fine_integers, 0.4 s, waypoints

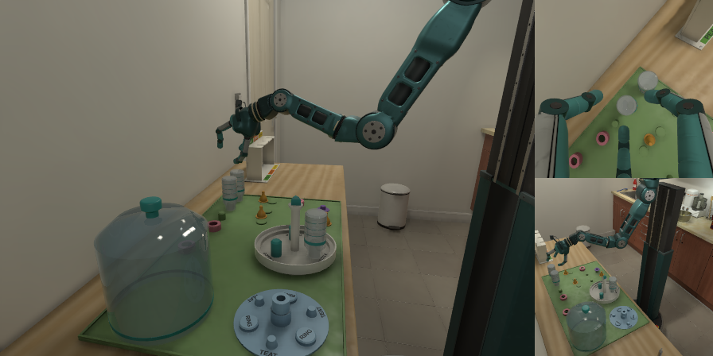R 639 -199 214, 47 -33 -82, -88 -16 -44, 69, tips 0 -43 152, 37 21 152, -37 21 152. Base. Camera 383 749 421, 14 -94 -30, -99 -15 -1
63930,-19926,21403,-21475,19765,-9191,6934,0,-4338,15198,3694,2133,15203,-3713,2144,15207,0,0,0

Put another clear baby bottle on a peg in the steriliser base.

64180,-19910,16841,-21628,19891,-8763,6948,0,-4362,15202,3728,2137,15206,-3665,2093,15210,23,0,-2
